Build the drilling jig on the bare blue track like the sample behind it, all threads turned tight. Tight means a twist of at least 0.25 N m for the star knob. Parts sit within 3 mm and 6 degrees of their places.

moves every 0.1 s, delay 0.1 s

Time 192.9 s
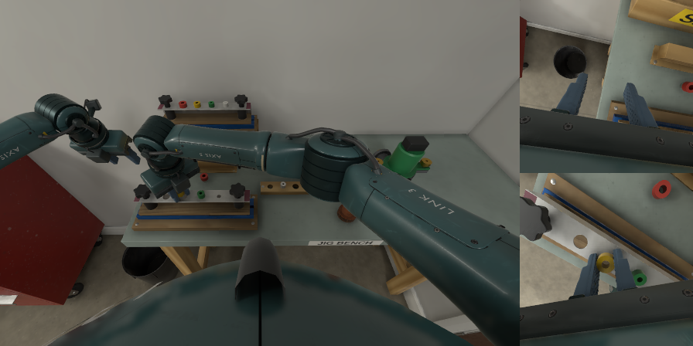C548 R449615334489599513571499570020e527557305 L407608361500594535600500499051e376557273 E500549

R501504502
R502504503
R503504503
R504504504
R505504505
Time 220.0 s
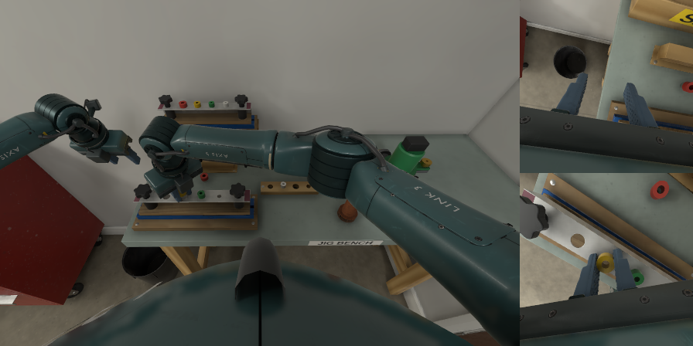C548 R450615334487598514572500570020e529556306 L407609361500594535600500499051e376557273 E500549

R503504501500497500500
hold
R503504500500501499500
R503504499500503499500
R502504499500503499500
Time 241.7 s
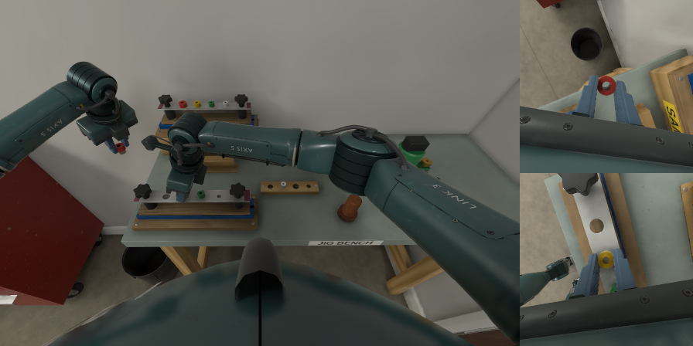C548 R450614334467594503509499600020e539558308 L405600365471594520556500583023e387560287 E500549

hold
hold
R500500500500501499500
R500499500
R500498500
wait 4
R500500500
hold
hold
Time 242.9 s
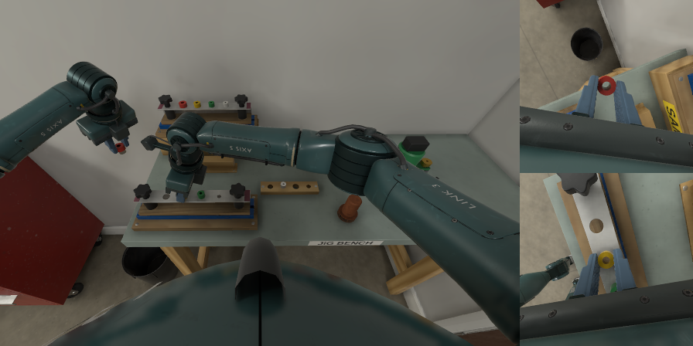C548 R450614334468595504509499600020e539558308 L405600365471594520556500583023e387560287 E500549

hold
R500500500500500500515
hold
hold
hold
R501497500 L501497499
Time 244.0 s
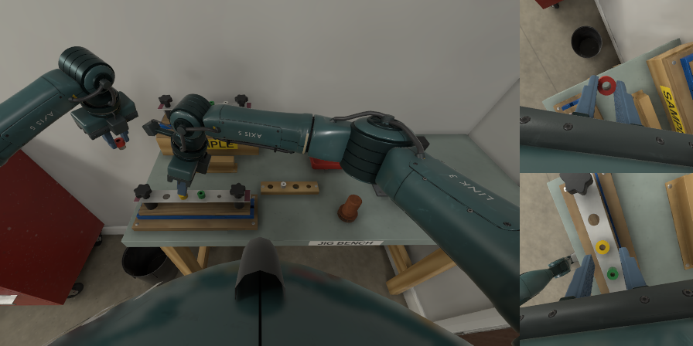C548 R458603336468595506516499599038e548553311 L413589357472593522561499579023e386557286 E500549

R547487513500514501500 L539493467499504499500e495484500
R549493513500513500500 L539499466499503499500e497484502
R549496513500512500500 L539505466499503500500e500489504
R549499512500512500500 L537513468499504500500e503492506
R549503512500512500504 L533522472499505499500e504498505
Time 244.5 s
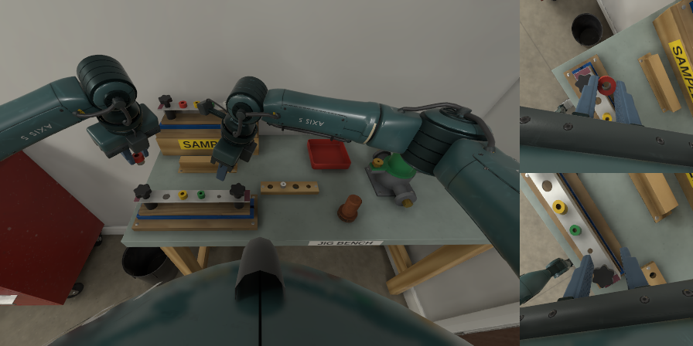C548 R481599342469594513537499593038e567552312 L431589341473593524566500575023e384551286 E500549

R549508512500513500500 L522535481499505499500e503508501
R548514512500514500505 L511542490499504500500
R545520512500514500500 L504537496500503500500
R543524511500513500506 L502527499
R541528510500512500500 L500514500
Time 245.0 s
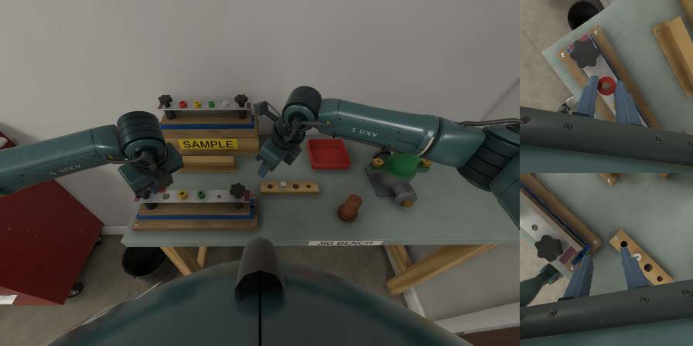C548 R506605348473594520559500581040e588554305 L440606334475594525571500570023e386555287 E500549

R537529509500511500500 L500504500
R528525507500509500500
R518518504500506500500
R508509502
hold
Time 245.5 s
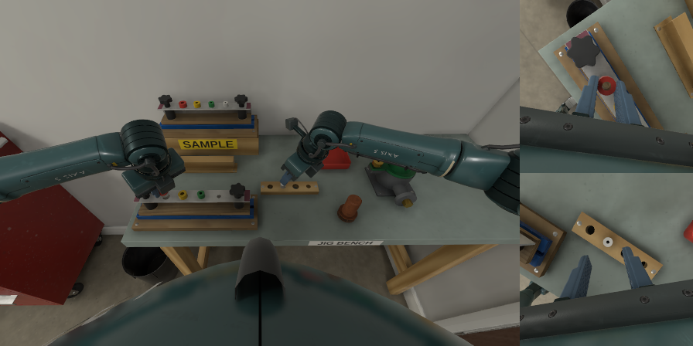C548 R521618352476594524571500570044e598559298 L440609334475594525571500570023e386557286 E500549

R500500500
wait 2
R500500500 L501502499
L501504499500500499500
L501506499
L500506500
L500506500
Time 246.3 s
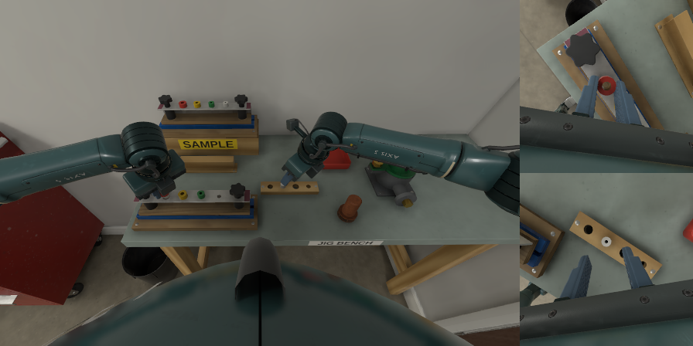C548 R522618352476594525571500570044e598559298 L440610334476594525571499570023e386557286 E500549

L500505500
hold
hold
hold
L500499500500497500500
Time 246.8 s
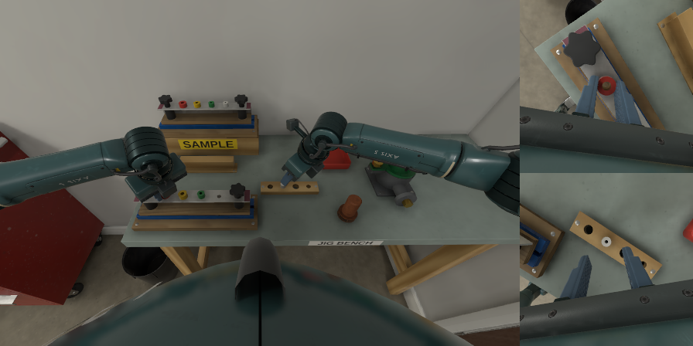C548 R522618352476594525571500570044e598559298 L440612334476594525571499570023e386558286 E500549

L500498500500491500500
L500498500500487500500
L500498500500485500500
L500498500500484500500
L500499500500484500500
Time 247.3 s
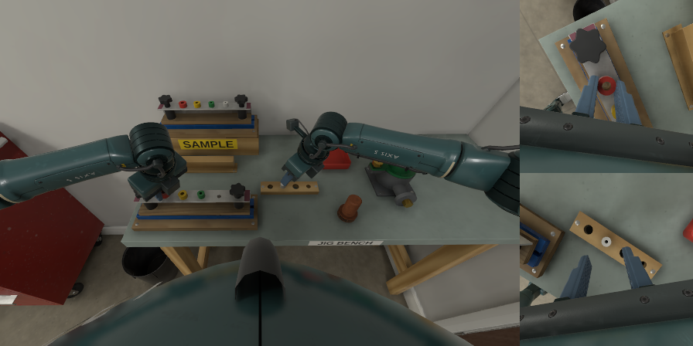C548 R522618352476594525571500570044e598559298 L440611334472594521558499581023e388559288 E500549

L500500500500485501500
L500500500500485500500
L500500500500484500500e506500506
L500500500500484500500e504494507
L500499500500485500500
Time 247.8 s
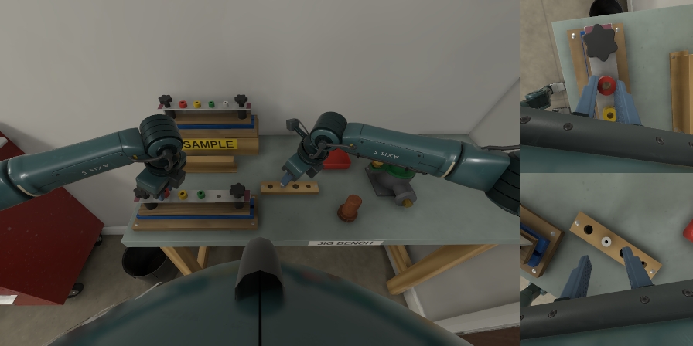C548 R522618352476594525571500570044e598559298 L440611334468594511532500595023e392561291 E500549

L500499500500485500500e504497505
L500501500500487500500
L500502500500493500500
L500503500
hold
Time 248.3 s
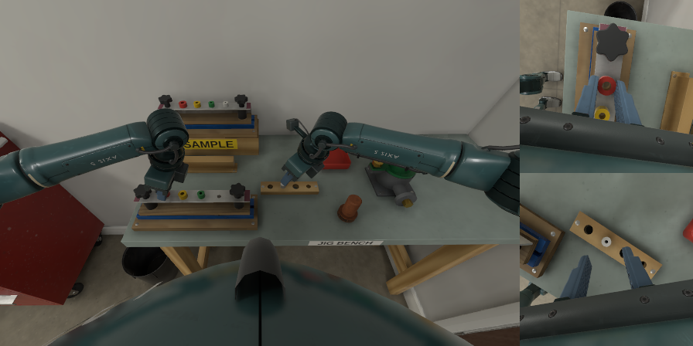C548 R522618352476594525571500570044e598559298 L440611334466594503509500600023e394560293 E500549

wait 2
L500504500
L500507500
L500509499
L500509499
L500512499
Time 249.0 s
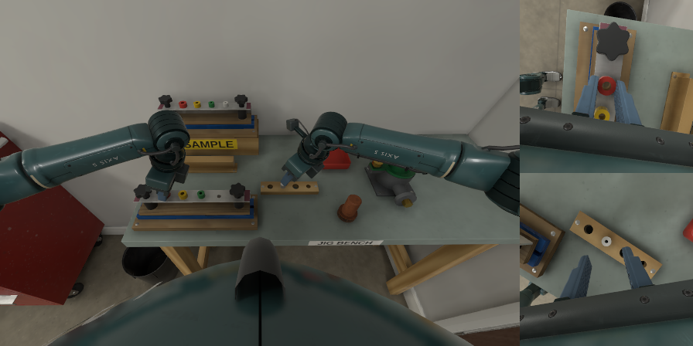C548 R522618352476594525571500570044e598559298 L440612334465594504509499600023e394560294 E500549

L500512499
L500511499
L499513499
L499515499
L499517499
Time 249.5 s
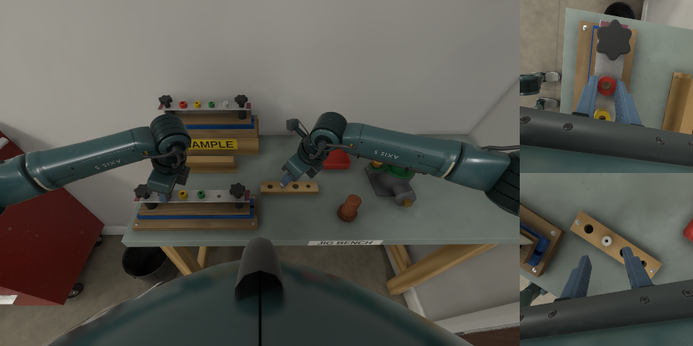C548 R521618352476594525571500570044e598559298 L440614334465594504509499600024e394561294 E500549

L500501500500500500500
hold
hold
hold
hold
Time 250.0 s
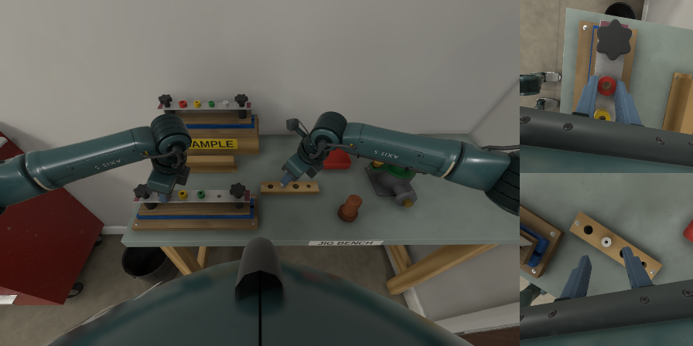C548 R522618352476594525571500570044e598559298 L440614334465593504509499600023e395561293 E500549

hold
L500500500499501499500
L500499499
L500498499
hold
L500498500500500500500
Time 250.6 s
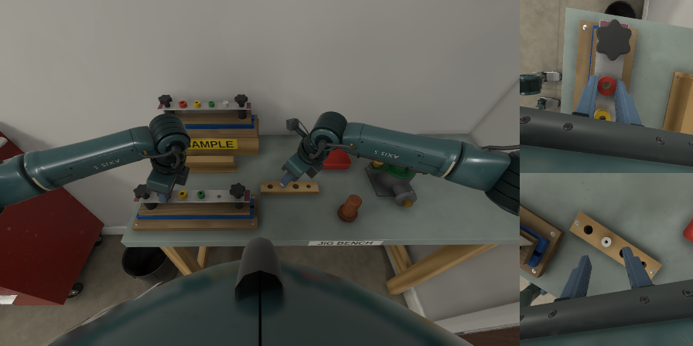C548 R522618352476594524571500570044e598559297 L440614334466594503509500600023e394561293 E500549

hold
hold
L500500500
hold
hold
hold
L500500500500500500515
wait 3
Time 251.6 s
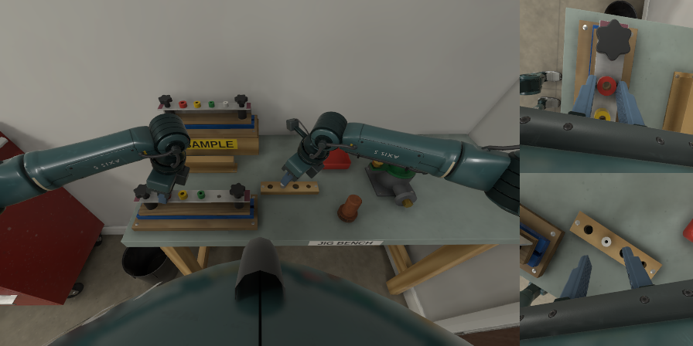C548 R522618352476594525571500570044e598559298 L440614334466594503510500600033e394561293 E500549

R499504501500500500492 L500496500
R496513504 L499485499e497487503
R494522506500500500487 L495474500e493476503
R493525506 L487468501e487467499
R494523506 L479467500e484465494
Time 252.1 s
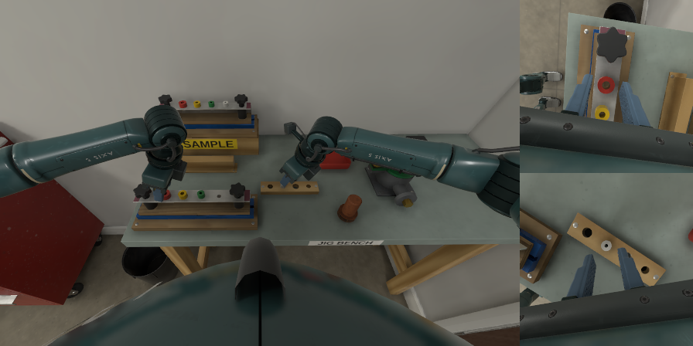C548 R520623353476594524571500570030e596562298 L439608334466594504510500600038e393556294 E500549

R495519505 L473468500500499500500e480471487
R497513503 L472472500e482480485
R498506501 L477479500e487488487
L485487500e491490491
L493494500e496493496
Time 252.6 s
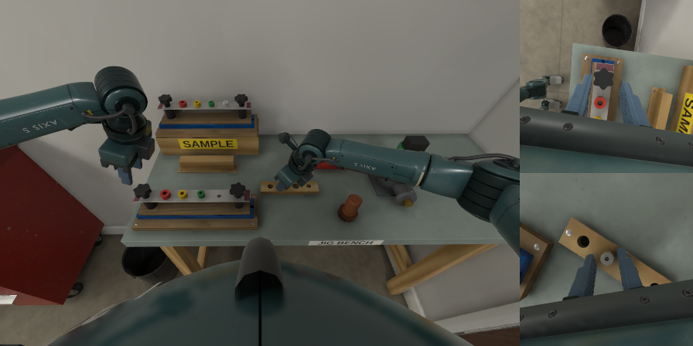C548 R518631355476594525571500570030e592566299 L427592334466594504509499600038e384543288 E500549

hold
hold
hold
hold
R500500500500500500470
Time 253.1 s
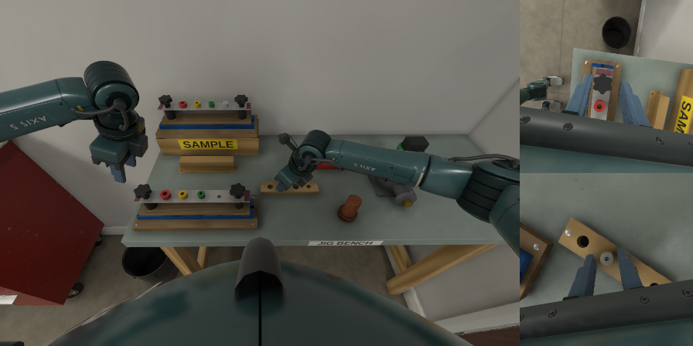C548 R518632355476594525571500570030e592566299 L425591334466594504509500600038e383541287 E500549

hold
hold
hold
R500499500
R500489501
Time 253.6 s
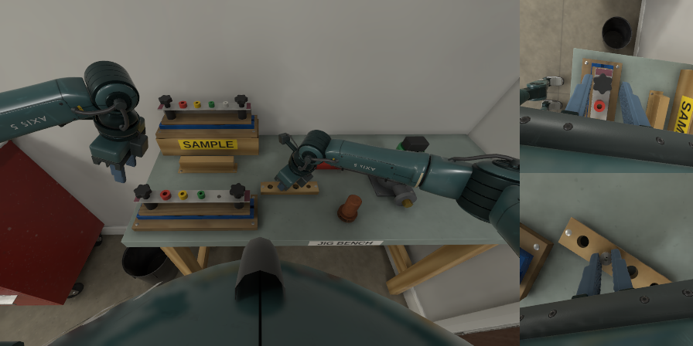C548 R518632355476594525571500570016e592566299 L425591334465594504509500600038e383541287 E500549

R500476502
R498465508500499500500
R496459515500497500500
R492458521500496500500
R486460523500495500500
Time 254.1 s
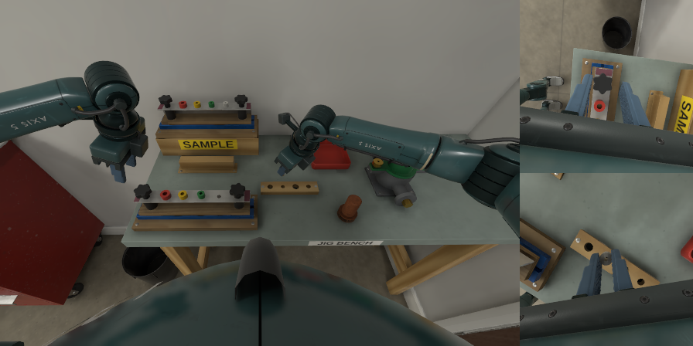C548 R517616360475594524569500572016e592560301 L425591334465594504509500600038e383541287 E500549

R473468513500494500500
R460477500500493500500
R453487488500494500500
R452494482500496500500
R453499478500496500500
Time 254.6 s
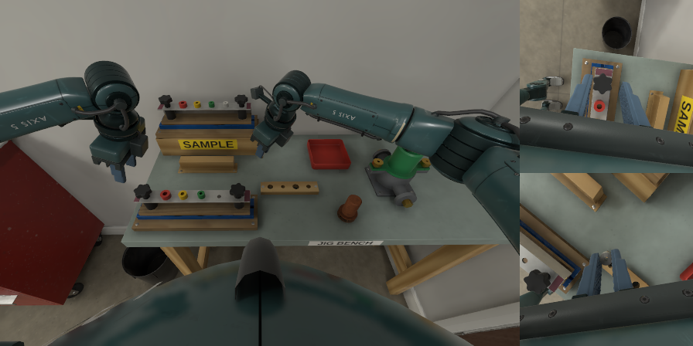C548 R499603361473594521561500579016e579553309 L425591334465594504509500600038e383541287 E500549

R454499475501496500500
R457499471501496501500
R461500467500495501500
R472503461499494500500
R482505456500494500500
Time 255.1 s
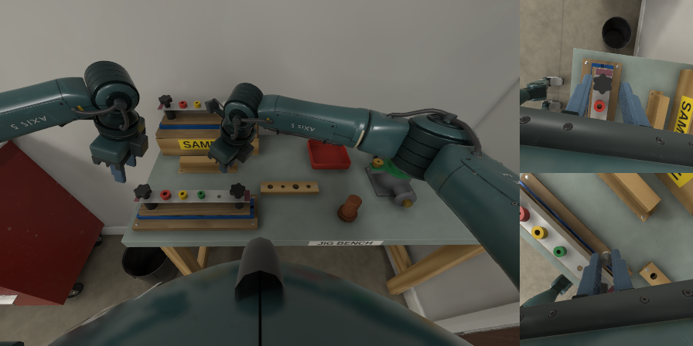C548 R476603346471594519554500584016e564554311 L425591334465594504509500600038e383541287 E500549

R492511466500496500500
R497518482
R499515495
hold
hold
